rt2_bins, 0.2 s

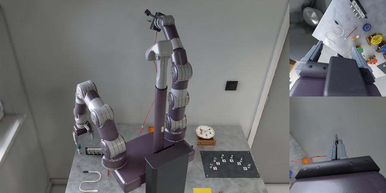R 460 -275 1002, 91 -19 -36, 20 -55 81, 7. L 439 223 335, 0 0 -100, 0 -100 0, 94. Base. Camera -892 596 1645, 69 -42 -59, -52 -86 1

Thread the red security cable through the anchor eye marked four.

0 128 127 128 128 128 128 254 128 128 128 128 128 128 0 112 85 118
